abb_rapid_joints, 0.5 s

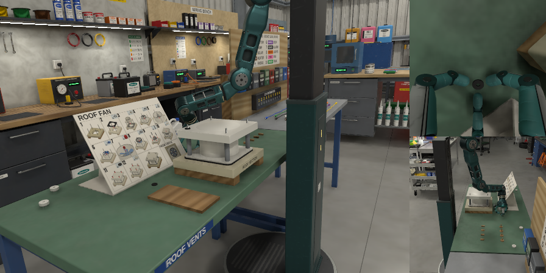R joints -35 9 67 -35 -96 -60, 361 121 799, 0 0 -100, -13 99 0, 34, tips 0 -25 136, 22 12 136, -22 13 136. Torso joints 825. Base. Camera -395 1247 1233, 51 -82 -26, -86 -51 -6
MoveAbsJ [-34.9,9.0,67.0,-34.9,-96.1,-59.9], vmax, fine, tool0;
g_MoveTo 33.8;
Set_thumb [0.0,-25.5,135.9];
Set_index [21.5,12.4,136.3];
Set_middle [-21.9,12.7,136.1];
Set_torso [824.6];
Set_base [0.0,0.0,0.0];

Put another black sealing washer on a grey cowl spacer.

MoveAbsJ [-35.0,9.1,66.3,-34.9,-95.6,-59.5], vmax, fine, tool0;
g_MoveTo 13.0;
Set_thumb [0.0,-13.1,136.0];
Set_index [11.2,6.3,136.1];
Set_middle [-11.6,6.5,136.0];
